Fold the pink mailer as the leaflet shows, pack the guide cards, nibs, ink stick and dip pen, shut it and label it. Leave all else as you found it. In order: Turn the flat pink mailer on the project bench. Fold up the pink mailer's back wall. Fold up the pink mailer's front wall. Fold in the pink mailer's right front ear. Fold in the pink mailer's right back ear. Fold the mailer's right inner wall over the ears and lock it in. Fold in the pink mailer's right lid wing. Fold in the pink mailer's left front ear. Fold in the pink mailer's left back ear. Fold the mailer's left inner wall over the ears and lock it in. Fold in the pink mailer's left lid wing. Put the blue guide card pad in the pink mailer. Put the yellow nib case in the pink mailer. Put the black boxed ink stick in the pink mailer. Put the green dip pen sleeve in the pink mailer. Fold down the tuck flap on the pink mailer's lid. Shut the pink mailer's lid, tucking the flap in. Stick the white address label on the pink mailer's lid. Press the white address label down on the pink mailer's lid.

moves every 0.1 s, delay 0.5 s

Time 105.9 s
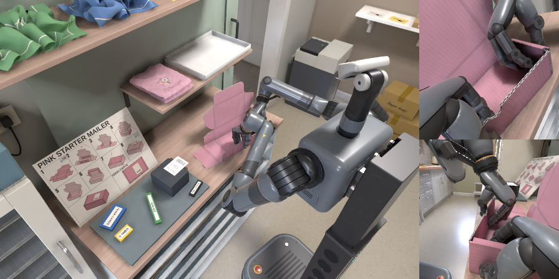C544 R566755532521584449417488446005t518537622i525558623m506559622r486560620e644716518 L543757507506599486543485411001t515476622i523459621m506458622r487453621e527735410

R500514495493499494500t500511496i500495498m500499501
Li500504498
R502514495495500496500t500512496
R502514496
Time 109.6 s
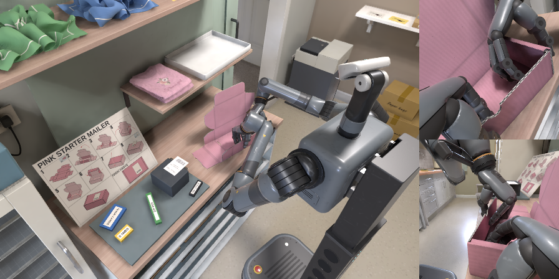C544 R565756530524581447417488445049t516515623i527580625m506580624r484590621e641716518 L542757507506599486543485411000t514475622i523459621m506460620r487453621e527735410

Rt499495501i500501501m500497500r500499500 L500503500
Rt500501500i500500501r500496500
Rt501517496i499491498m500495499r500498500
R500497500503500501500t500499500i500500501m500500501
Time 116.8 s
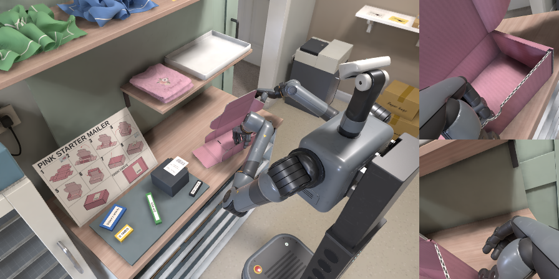C544 R554734552435558450439500579023t516531622i526569625m506570625r485570621e667729500 L543758507506599486543485411000t514475622i523459621m506461621r487453621e527735409

Rt502500500
Rt501500500i500498500m500498500r500498500
R498500500t500502500i500495500m500495500r500495500
R497500502m500495500
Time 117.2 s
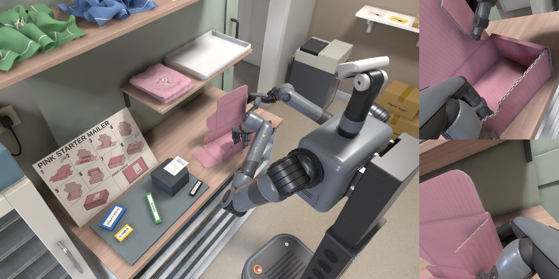C544 R545734544436558449438500579032t516521624i526570625m506570625r485570621e663732498 L542758507506599486543485411000t514475622i523459621m506460621r487453621e527735410

R497500503i500499500m500498500r500495500
R496500503t501513498i500497499m500499499r500495500
R496500503t502524494i499490497m500496498
R497501503t503533489i499484495m500493497r500495498
Rt503525491i499486495r500494498
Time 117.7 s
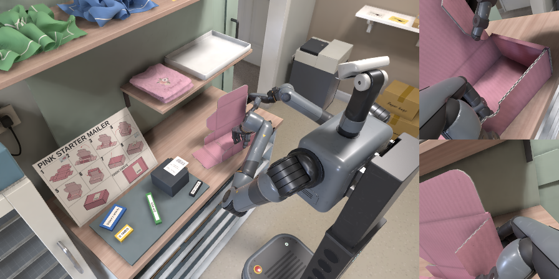C544 R545734544436557449438500579032t517520624i525568625m506568625r485568621e663732498 L542758507506599486543485411000t514475622i523459621m506460621r487453621e527735410

R500500501t502516494i499486495m500493498r500496499
Rt501509498r500499500
Rt500506499i499489497m500497500
Rt501509498i499489497m500496500r500499500
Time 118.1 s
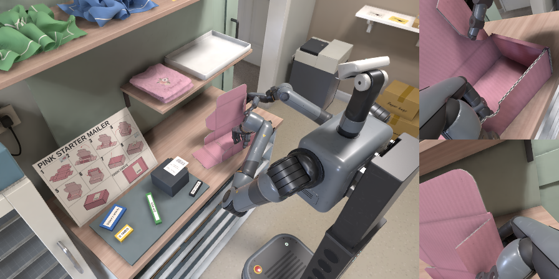C544 R543734545436557449438500578020t517528623i525563624m506565624r486563621e661732499 L542758507506599486543485411000t514475622i523459621m506460621r487453621e527735410

R500500500t501511497
Rt501512496i499489496m500495499 Li499515491m500501499
Rt501508498i499493498m500497499
R498501499t500501499i500499499m500500499
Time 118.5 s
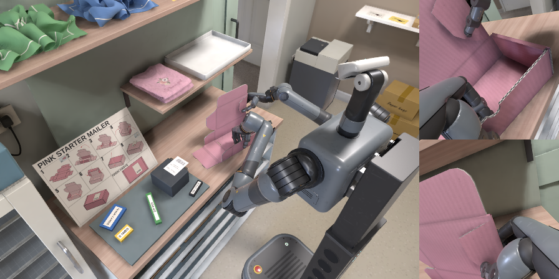C544 R543735545436557449438500579003t518539620i524557623m506559622r486559620e661731499 L542758507506599486543485411000t514475622i523459621m506460621r487453621e527735410

R499501498500499500500t500499500i500501500m500501500r500501500
R502501497t500499500i500502500m500502500r500502500
R505500498t500498500i500502500m500503500r500503500
R509500500t500497500i500502500m500503500r500503500
R512501502501500498500t500491501i501509500m500508500r499509500
R512503506504498493500t500483501i502516500m500512500r499511500
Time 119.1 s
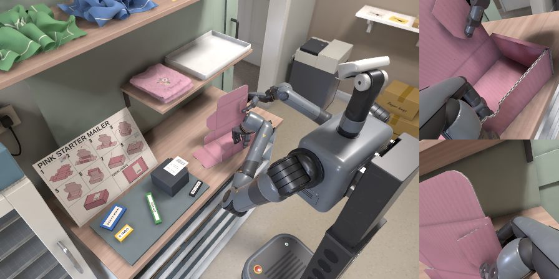C544 R543734545436557449438500579003t517537622i524557624m506557623r486558620e661731500 L542758507506599486543485411000t514475622i523459621m506460620r487453621e527735410

R512504508507495488500t500475500i502521499m500518500r499515500
R510505507508495487500t500476500i501515500m500515501r499513501
R507505504508495487500t500489500i501507501m500509501r499509500
R504504501509495487500t500501501i500501501
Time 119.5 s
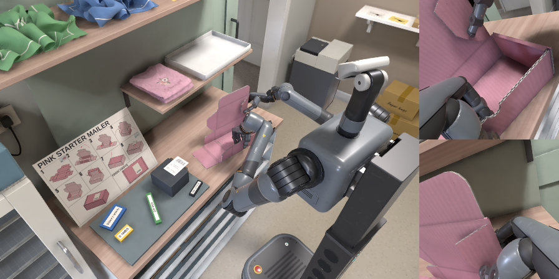C544 R545734545436557449438500578011t517533622i525561624m506562624r486562620e663731499 L542758507507599486543485411000t514475622i523459621m506460620r487453621e527735410

R501505499509495487500t500506500i500499500r500502500
R499505498509494488500t500505500i500499500
R498505497509494488500
R498505497509495488500
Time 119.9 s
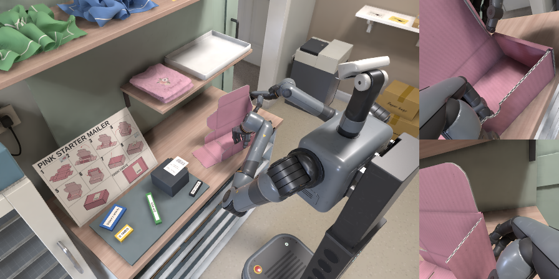C544 R551737547448570452434503575054t517509623i527581624m506579624r485578621e665727504 L542758507506599486543485411000t514475622i523459621m506460620r487453621e527735410

R499504497507496490500
R499503499503497494500
R500501500501499498500
R500500500
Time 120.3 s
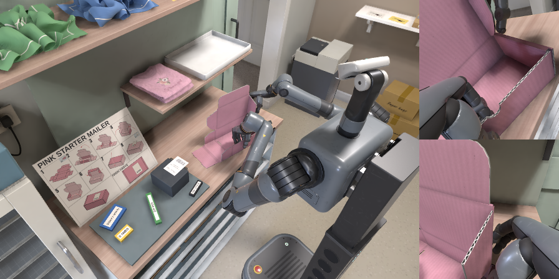C544 R552739548467585459429506570055t517511623i527582625m506582625r484582621e663722510 L542758507506599486543485411000t514475622i523459621m506460620r487453621e527735410

hold
R500502500
R502506499500502500500
R504509499500503500500 Lt502480495i499515491
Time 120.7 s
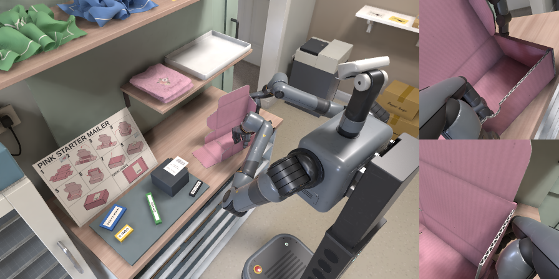C544 R552741547482592466425509566054t517511623i527582625m506582625r484582621e661719513 L542758507506599486543485411000t514475622i523459621m506460620r487453621e527735410

R504509499
R503511500
R502513500t498499501
R502515499t496498501
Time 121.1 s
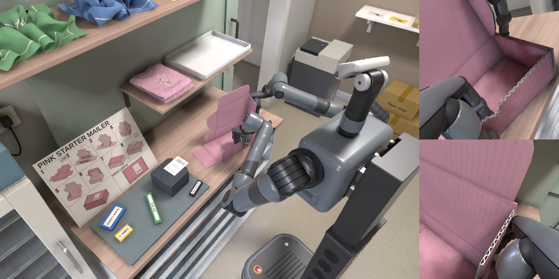C544 R552741547482593467426509566054t517511623i527582625m506582625r484582621e661719513 L542758507506599486543485411000t514475622i523459621m506460620r487453621e527735410

R502515499500500500500
Rt494498501
Rt493497500 Li499517490m500501500
Rt492497500
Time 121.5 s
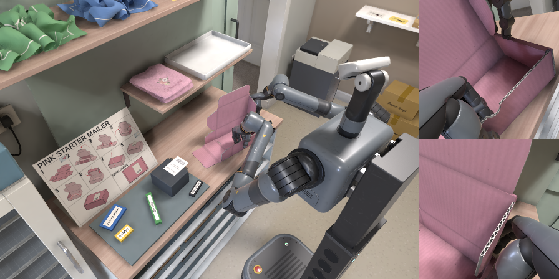C544 R554743547480592467427509568053t520513623i527582625m506582625r484582621e662720512 L543758507506599486543485411000t514474622i523459621m506460621r487453621e527735410

R501515498
R500516498t491497500
R499517497t491497500
R499518496t491497500
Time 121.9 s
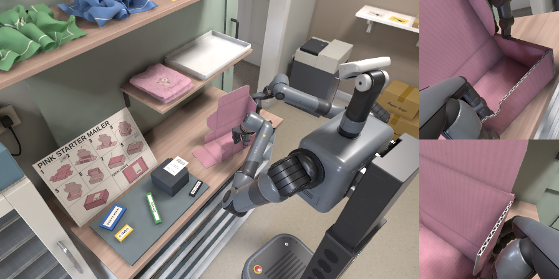C544 R554743547480592467427509568053t521513624i527582625m506582625r484582621e662720512 L543757507506599486543485411000t514474622i523459621m506460621r487453621e527735410

R499519496t491497500
hold
Rt493498500
hold
hold
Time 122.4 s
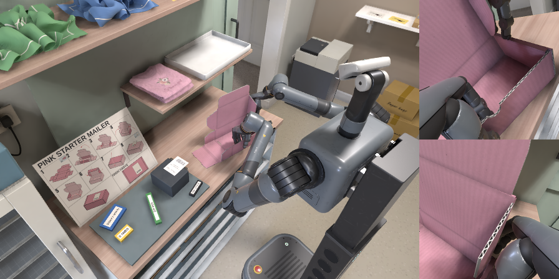C544 R553743547481592466427510568054t518512624i527582625m506582625r484582621e661720513 L542757507506599486543485411000t514474622i523459621m506460621r487453621e527735410

R502518498502500500500 L501502500501499500500t501489497i499510494
R501517497504500498500t494499500 L501501499503497501500t500498500i500502499m500501500
R501516497505500498500 L502501498505496503500t500501500i500499500m500499500r500499500
R501514498504500498500t495499500 L502500497506494503500t500502500m500498500r500498500
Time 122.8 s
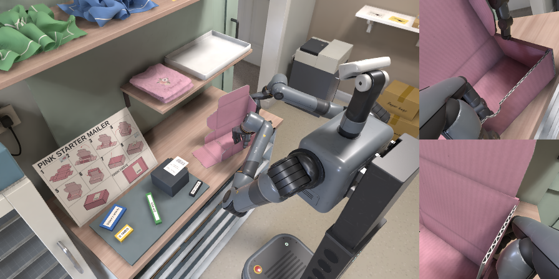C544 R552743547481592466427510568055t516511624i527582625m506582625r484582621e660720513 L542757507506599486543485411000t514474622i523459621m506460621r487453621e527735410

R502514498503500499500 L503500496506493503500t500502500i500499501m500498500r500497500
Rt496499500 L504500497507494503500t500503500i500499500m500498500r500497500e501502491
Rt497500500 L510499501507495497500t501506500i501489500m500491501r499493500
L516498504508497490500t502506501i502479501m500480502r498483500
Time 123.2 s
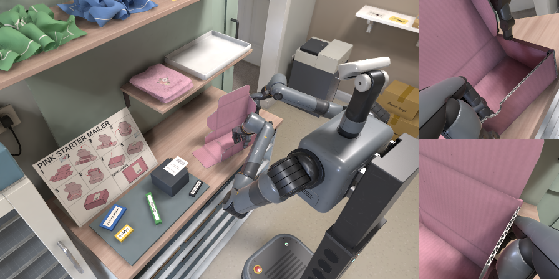C544 R552743546484594469428510568055t515511624i527582625m506582625r484582621e660719513 L543757507505599490546489412000t514475622i523457622m506459622r487453621e527735409

Rt498500500 L519498507508498487500t502502501i502476500m500476500r499484501
L519499509508498487500t502498501i501485501m500483500r499489500
Rt499500500 L522501513508498488500t501496500i500496500m500495500
L526502518508499489500t501495500i500502501m500501501
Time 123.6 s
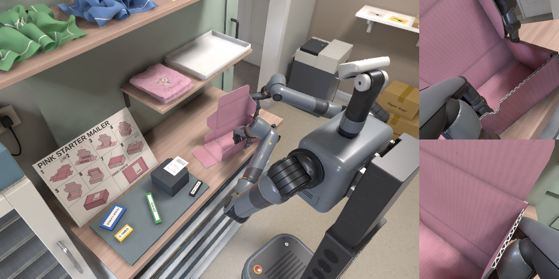C544 R552743546486595471428510568055t515511624i527582625m506582625r484582621e659719514 L543757506502600501555499416006t514477622i523453623m506454623r487450621e528737405

L528503521508500489500t500495500
L526503520507500490500e505500506
Rt498499501 L516502512504500494500e498498505
Rt498499501 L504502504
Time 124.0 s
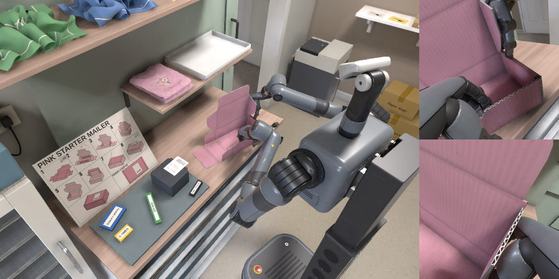C544 R553743546486595471428510569054t515511623i527582625m506582625r484582621e659719514 L553755509520597514557500418032t516480623i526430624m506431624r486433621e533740401

hold
hold
hold
hold
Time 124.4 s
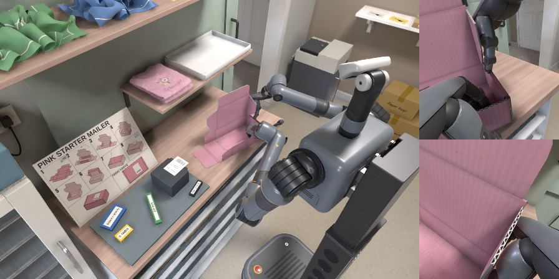C544 R553743546485595471428510569054t517512623i527582625m506582625r484582621e660719514 L565756518534591524558500418025t516475623i525433625m506433624r486433621e539741403

Rt498499500 L498501502
L498501503
L498501503
hold
Rt499500500
hold
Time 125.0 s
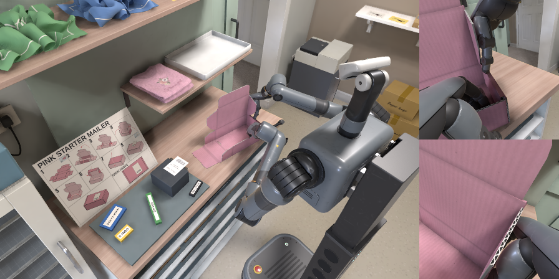C544 R553743546486595471428510568054t517511624i527582625m506582625r484582621e660719514 L565756518534591524558500418025t516474623i525433625m506433624r486433621e538741404

L501501502
L505502505e496498505
L507502507e494496509
L507501508e495496509
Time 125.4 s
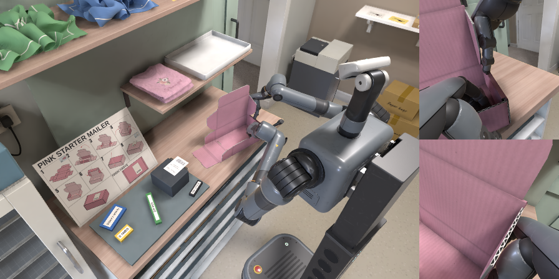C544 R553743547486595471428510568054t517511624i527582625m506582625r484582621e660719514 L565756519534591524558500418025t516474623i525433625m506433624r486433621e538741404

L506501507e496497507
hold
hold
R502514499 L507500504i500497501
R502514499t501501501 Li500496501
